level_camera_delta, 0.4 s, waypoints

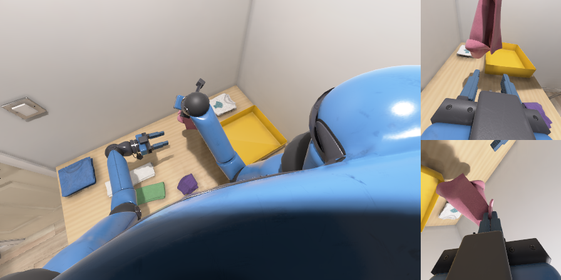R -117 552 439, -34 75 57, -90 -44 3, 6. L -236 722 370, 87 24 44, 44 2 -90, 50. Base. Camera 931, 0 89 45, 100 0 0

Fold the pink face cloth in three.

R500499500500500500501 L509499504500503499484 B500500500
